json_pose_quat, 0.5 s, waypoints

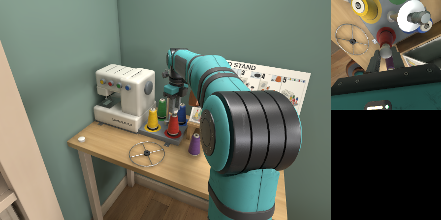R 422 -621 166, 0 0 -100, -31 -95 0, 29. Base. Camera 164 133 632, 32 -80 -51, -92 -39 4
{"arm": {"position": [0.422, -0.621, 0.166], "rotation": [0.002, -0.988, 0.157, 0.000], "gripper": 0.029}, "base": [0.000, 0.000, 0.000]}

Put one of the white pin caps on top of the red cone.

{"arm": {"position": [0.422, -0.620, 0.158], "rotation": [0.003, -0.988, 0.157, 0.004], "gripper": 0.000}}
